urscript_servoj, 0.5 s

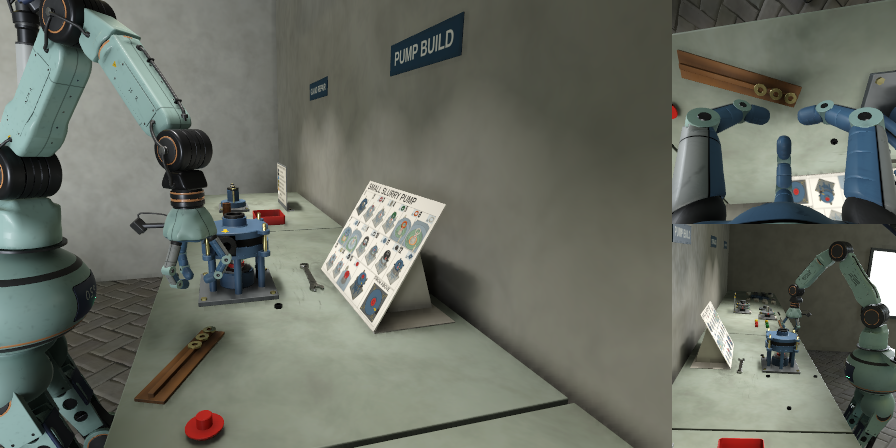R joints 40 27 108 6 41 -97, 361 -305 972, 1 0 -100, 60 80 1, 35, tips 0 -26 133, 22 12 133, -22 13 133. Torso joints 312. Base. Camera 412 -1109 1258, 27 94 -22, 96 -27 1
servoj([0.7008, 0.4785, 1.8872, 0.0989, 0.7093, -1.6999])
rq_move(192)
set_thumb([0.000, -0.026, 0.133])
set_index([0.022, 0.012, 0.133])
set_middle([-0.022, 0.013, 0.133])
set_torso([0.312])
set_base([0.000, 0.000, 0.0000])

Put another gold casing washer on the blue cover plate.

servoj([0.7662, 0.6618, 1.8073, 0.1146, 0.6053, -2.0061])
set_thumb([0.000, -0.025, 0.132])
set_index([0.023, 0.012, 0.132])
